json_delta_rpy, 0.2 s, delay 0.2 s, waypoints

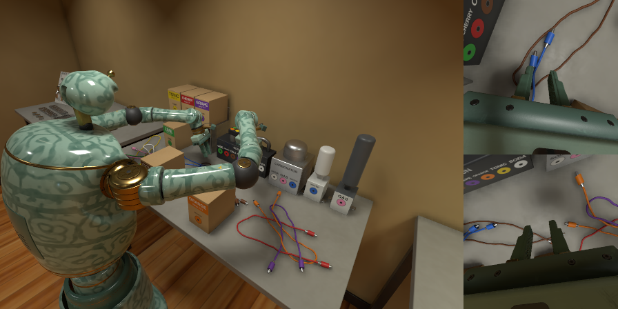R 625 -304 188, 25 -3 -97, -7 -100 1, 29. L 637 -29 106, 8 -37 -93, -97 -24 1, 26. Base. Camera -139 -745 732, 70 50 -51, 60 -80 4

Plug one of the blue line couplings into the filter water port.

{"right": {"position": {"x": -0.3, "y": 0.0, "z": 0.3}}, "left": {"position": {"x": 0.2, "y": -42.7, "z": 2.8}, "rotation": {"roll": -2.9, "pitch": -0.7, "yaw": -5.7}}, "base": {"forward": 0.2, "left": 0.0, "turn_left": 0.0}}
